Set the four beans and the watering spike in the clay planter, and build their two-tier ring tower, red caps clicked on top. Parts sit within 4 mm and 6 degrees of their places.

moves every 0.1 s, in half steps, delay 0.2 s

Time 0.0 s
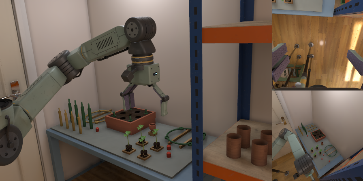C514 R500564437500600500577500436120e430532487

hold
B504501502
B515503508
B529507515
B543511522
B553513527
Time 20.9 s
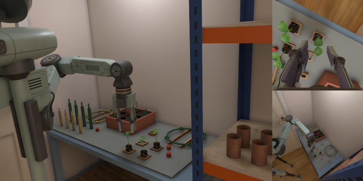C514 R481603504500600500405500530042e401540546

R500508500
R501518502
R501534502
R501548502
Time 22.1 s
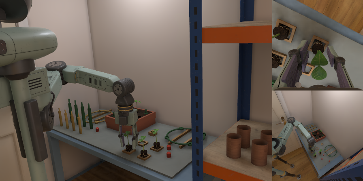C514 R481622504500600500405500530041e403548549

hold
hold
hold
hold
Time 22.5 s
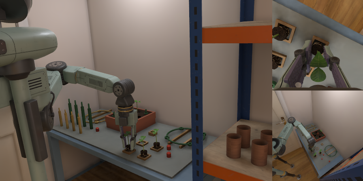C514 R481622504500600500405500530025e403548549

R498490501
R498478501
R500462503500502500500
R501452507500508500500
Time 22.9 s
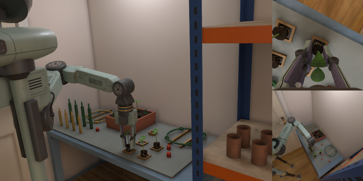C514 R481620504500600500405500530023e402547549

R499444520500518500500e483490496
R496446532500528500500
R492458546498542501500
R493472559501554502500
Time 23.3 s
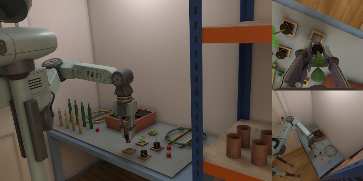C514 R480609508501600500409500541023e399544548

R492482567500562500500
R492490570500566500500
R490492572500568500500
R492490570500566500500
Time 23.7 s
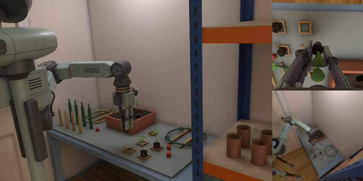C514 R479604522500600500434500576023e392549548

R492490573502568499500
R493490572502568499500
R492490573503568500500
R492492570501568502500e490500498
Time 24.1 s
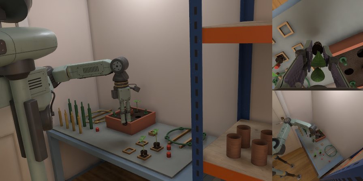C514 R477602537501600499477501597023e388554548

R492494570500568500500e490486495
R492498573502568499500
R492506570502566499500
R492514567502564499500
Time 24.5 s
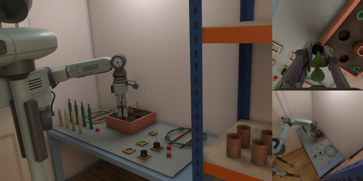C514 R475601550500600499520501598023e386553548

R493518556500554500500
R494518548501544502500
R496516532503532500500
R497512521502520499500
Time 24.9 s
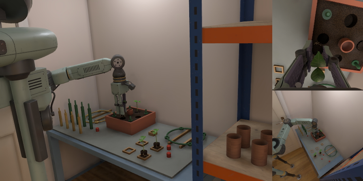C514 R473604564500600499561501579023e386558548

R498506510500510500500
hold
hold
hold
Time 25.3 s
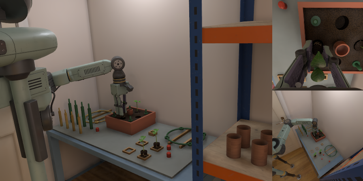C514 R473606567500600499569500572023e386559549

R502504499
R502508499
R502518499
R500524500
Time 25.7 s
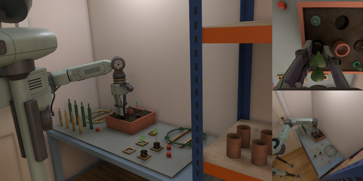C514 R473607567500600500569500573023e386559549

R500522500502500499500
R500514500
R499508498
hold
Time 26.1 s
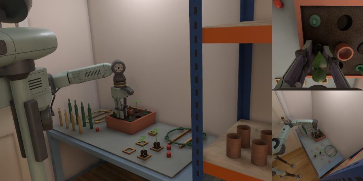C514 R473611567500600500569499573023e385561549

hold
hold
R500498500500500500508
hold
hold
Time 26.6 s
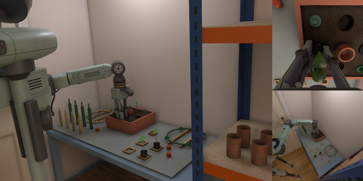C514 R473611567500600500569499573023e385562549

hold
R500494500500500500511
R500484500
R502466499
